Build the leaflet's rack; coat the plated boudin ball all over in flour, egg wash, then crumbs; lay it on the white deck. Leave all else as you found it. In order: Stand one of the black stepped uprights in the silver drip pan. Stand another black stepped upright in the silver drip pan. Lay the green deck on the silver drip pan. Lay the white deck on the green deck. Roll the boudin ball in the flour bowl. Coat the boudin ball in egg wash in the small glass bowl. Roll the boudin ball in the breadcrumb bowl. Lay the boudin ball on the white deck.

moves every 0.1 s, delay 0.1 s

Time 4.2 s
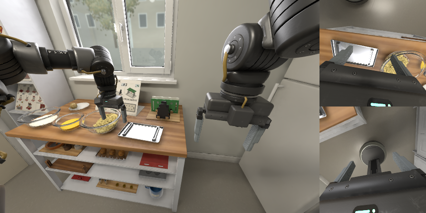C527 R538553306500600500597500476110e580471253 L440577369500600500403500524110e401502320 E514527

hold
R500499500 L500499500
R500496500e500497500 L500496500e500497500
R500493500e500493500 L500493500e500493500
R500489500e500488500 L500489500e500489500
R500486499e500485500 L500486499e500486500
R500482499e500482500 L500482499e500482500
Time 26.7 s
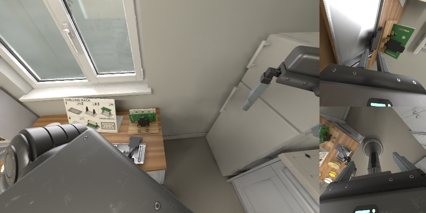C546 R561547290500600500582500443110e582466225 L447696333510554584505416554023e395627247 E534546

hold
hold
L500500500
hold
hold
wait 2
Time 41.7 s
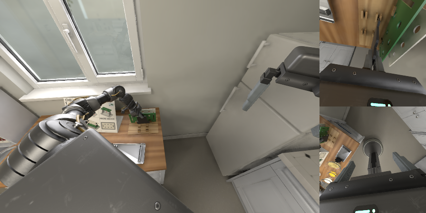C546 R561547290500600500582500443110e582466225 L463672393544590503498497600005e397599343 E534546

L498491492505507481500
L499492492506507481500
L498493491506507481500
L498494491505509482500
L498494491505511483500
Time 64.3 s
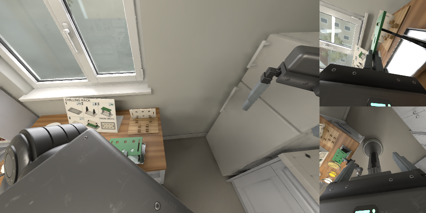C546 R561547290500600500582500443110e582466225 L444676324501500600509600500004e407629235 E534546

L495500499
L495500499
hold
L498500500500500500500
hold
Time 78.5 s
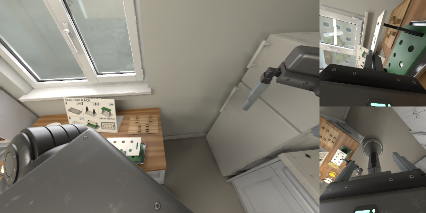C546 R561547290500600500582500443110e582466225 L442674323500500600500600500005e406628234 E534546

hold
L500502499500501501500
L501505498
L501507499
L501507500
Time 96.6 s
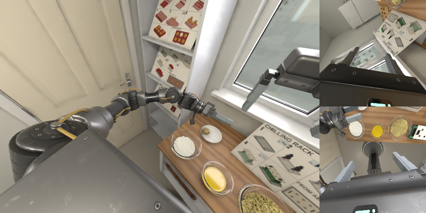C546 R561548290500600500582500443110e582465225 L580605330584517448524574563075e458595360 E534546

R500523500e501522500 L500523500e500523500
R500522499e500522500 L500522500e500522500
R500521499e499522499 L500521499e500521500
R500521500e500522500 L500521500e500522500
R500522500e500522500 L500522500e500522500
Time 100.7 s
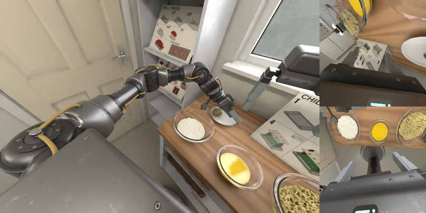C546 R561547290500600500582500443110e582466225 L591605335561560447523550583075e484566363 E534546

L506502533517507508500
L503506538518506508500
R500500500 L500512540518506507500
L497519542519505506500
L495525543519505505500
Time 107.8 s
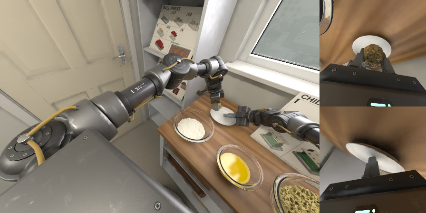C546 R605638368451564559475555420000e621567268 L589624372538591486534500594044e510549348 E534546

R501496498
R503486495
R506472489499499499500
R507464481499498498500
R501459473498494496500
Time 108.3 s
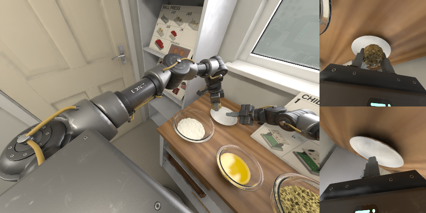C546 R607629363451565558476554419000e626558263 L589624372538591486534500594044e510549347 E534546

R492458468496490494500
R483457465495487491500
R479459464494486490500
R476459464494485489500
R475460464494485489500
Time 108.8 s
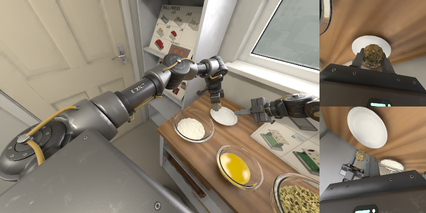C546 R600608347451576543501550413000e630533254 L589624372538591486534500594044e510549347 E534546

R475461464494486488500e485444491
R475462464494486488500
R474462463495486488500
R473462463496487487500
R474463464497487487500
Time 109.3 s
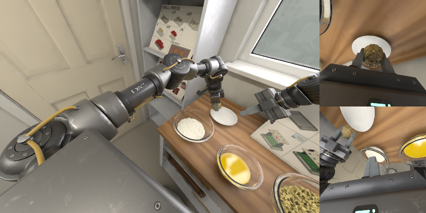C546 R588591331459587527528540413000e624512249 L589624372538591486534500594044e510549347 E534546

R474463464497487487500
R475463464497486487500
R475462464496485487500
R475461464495485487500
R475461464495485487500
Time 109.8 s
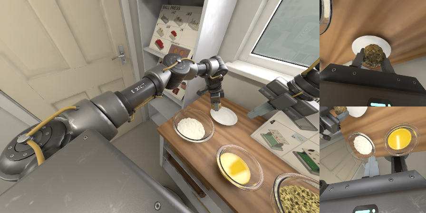C546 R575570311477596514557525422000e608486239 L589624372538591486534500594044e510549347 E534546

R476460465495485488500e458461479
R477461466494485488500
R478462467494485489500
R480467470495487490500
R484473477496490492500
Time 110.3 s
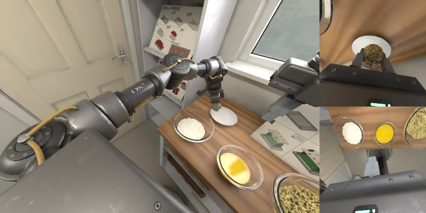C546 R565554296493600504576508436000e592472230 L589624372538591486534500594044e510549347 E534546

R489481484497493494500
R494490492498496497500
hold
hold
R500500500
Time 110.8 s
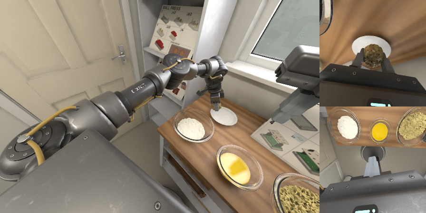C546 R561547290500600500582500443000e582466225 L589624372538591486534500594044e510549347 E534546

hold
hold
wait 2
R499499500
hold
hold
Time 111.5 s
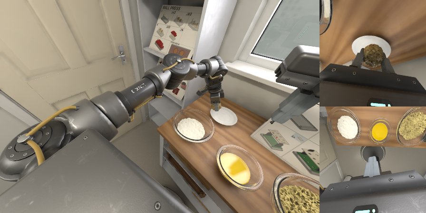C546 R561547290500600500582500443000e582466225 L589624372538591486534500594044e510549347 E534546

R500500499
hold
R500498500 L500497500
R500492500e499492500 L500491500e499492501
R500483500e499483500 L499483500e499483501
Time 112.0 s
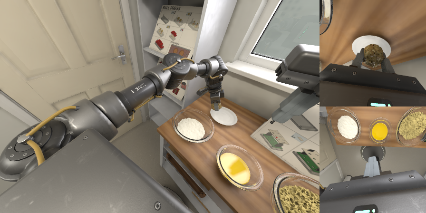C546 R561546290500600500582500443000e582466224 L589624372538591486534500594044e509549347 E534546

R500475499e499476499 L499475500e499476501
R499471499e498475498 L500471499e499473500
R499474499e498477499 L500473499e500475500
R500477500e499478500 L500476500e500477500
R500479500e500478500 L500479500e500479500
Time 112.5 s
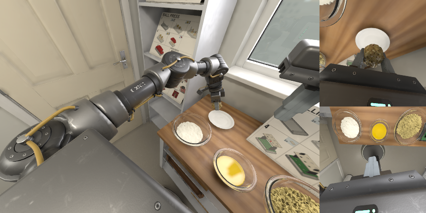C546 R561545290500600500582500443000e581467224 L589622372538591486534500594044e509549348 E534546

R500480500e501478501 L500480500e500480500
R500485500e503480503 L500485500e500483500
Le501491500
hold
hold
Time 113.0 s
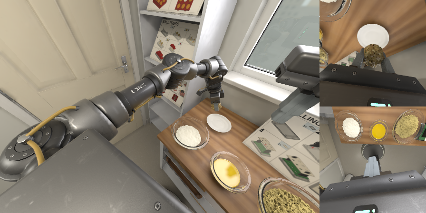C546 R561547290500600500582500443000e582466225 L589624372538591486534500594044e510549347 E534546

hold
hold
L495499496502504501500
L491499493504508502500
L487499490507513503500
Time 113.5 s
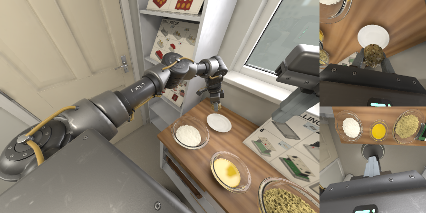C546 R561547290500600500582500443000e582466224 L588624371537592486538499593044e509549348 E534546

L484499488508516504500
L482500487509517505500
L482499487509517505500
L482500487509518505500
L482499487509518505500
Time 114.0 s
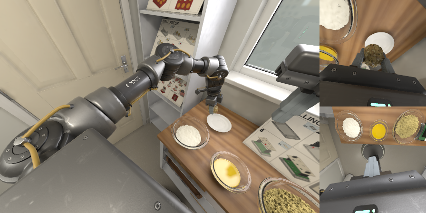C546 R561547290500600500582500443000e582466224 L580624366527596492562489578044e504543351 E534546

L481500487509518505500
L481500488509518505500
L481500487509518504500
L482500488509518504500
L481501488509518504500
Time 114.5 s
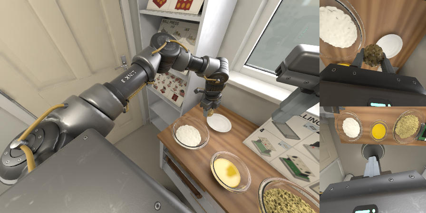C546 R561547290500600500582500443000e582466224 L571624359518598500584484552044e500536353 E534546

L481501489508518504500
L480503488508518504500
L480505488508518504500e497487498
L480507487509518505500
L481508486509518505500
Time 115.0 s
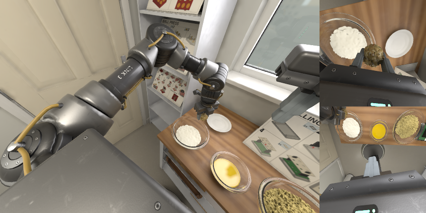C546 R561547290500600500582500443000e582466224 L560627353513599511597485518044e498528352 E534546

L481509485509518505500
L481510485508518505500
L481510486508518505500
L482510486508518504500
L483510486508517504500
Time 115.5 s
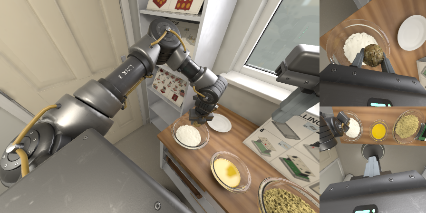C546 R561547290500600500582500443000e582466224 L551632346511597523599493485044e499527350 E534546

L485509487507516504500
L488507490506512503500
L491505493504508502500
L495503496502504502500
hold
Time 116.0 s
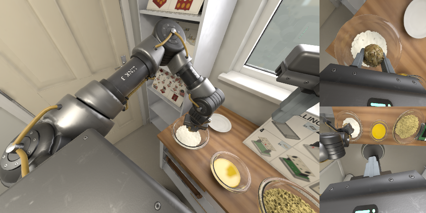C546 R561547290500600500582500443000e582466224 L545635341511595529594499467044e502527349 E534546

L500500500500500500500
hold
L500499500
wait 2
L500498499
hold
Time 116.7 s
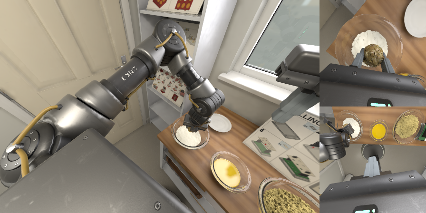C546 R561547290500600500582500443000e582466224 L545635341511595529594500466044e502527348 E534546

hold
hold
L500503500502496500500
L499507501503492500500
L499511500505487500500e514519495
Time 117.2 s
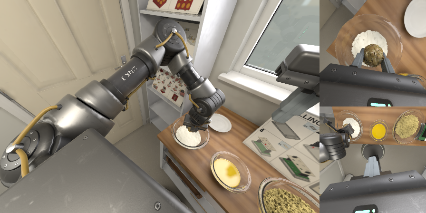C546 R561547290500600500582500443000e582466224 L545636341510595531595500469044e505528347 E534546

L499513501506485499500
L499515500507483499500
L498514501508483499500
L498514500508482500500
L498515500507483500500
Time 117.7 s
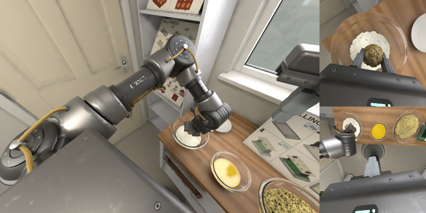C546 R561546290500600500582500443000e582466224 L544642342501591543600501496044e514538341 E534546

L498517499506485500500
L498518500505488500500
L499518500503492500500
L500517499500497499500
L500512497493500498500
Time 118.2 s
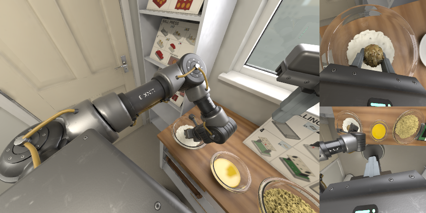C546 R561546290500600500582500443000e582466224 L544650342491587549599500517044e520546336 E534546

L501506495485500497500
L501502495481500496500
L501502495480500496500
L501502494480500496500
L501501494479500496500e470500524
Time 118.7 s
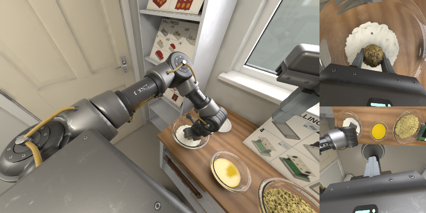C546 R561546290500600500582500443000e582466224 L544654340495596528598500518044e510547347 E534546

L501500493479501496500e470502522
L501500494480500496500
L501501494480500496500
L501499494480500496500
L501500494480500496500
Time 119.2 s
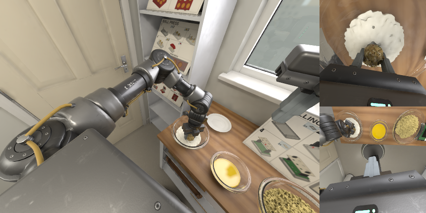C546 R561547290500600500582500443000e582466224 L545654336501600493598500518044e496550358 E534546

L501500494480500496500
L501500494480500496500
L501499495481500496534
L501499497487500498500
hold
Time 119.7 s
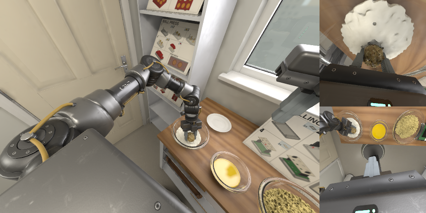C546 R561547290500600500582500443000e582466224 L545654334508591460598499518044e486557363 E534546

L500500499499500500500
L500500499
hold
L500499500501500500500
L500496501507503499500
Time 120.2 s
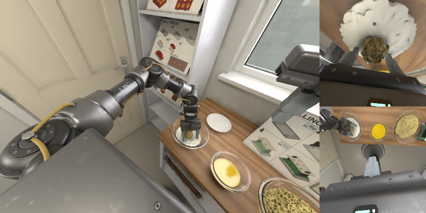C546 R561547290500600500582500443000e582466225 L545654333508589455598500518078e485558363 E534546

L500493502513506499500
L499490503517507499500
L499489503518507499500
L500488504518507498500e513475492
L500488504518508499500
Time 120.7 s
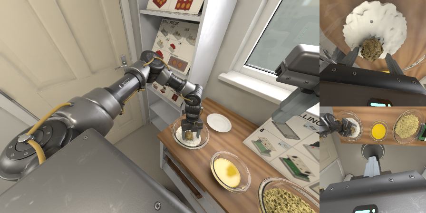C546 R561547290500600500582500443000e582466225 L545651334507596474600495508078e488551362 E534546

L499490504518508499500
L499492504518507499500
L500495504517507499500
L500498504517507499500
L499500504518508499500
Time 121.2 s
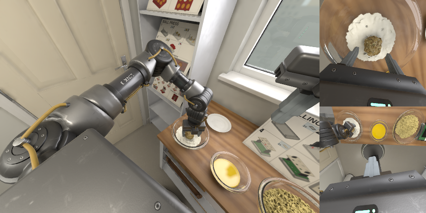C546 R561547290500600500582500443000e582466225 L545646337508599507599493492078e497541356 E534546

L500500504518508498500
L500500503518507498500
L500500503518507499500
L500499503517507499500
L500499504517507499500
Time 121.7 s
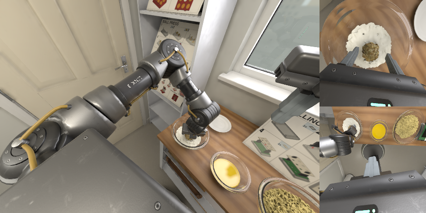C546 R561547290500600500582500443000e582466225 L545647338513594533597494478078e506540349 E534546

L499499504518507499500e530503471
L500499503517507499500
L501499502511505499500
hold
hold
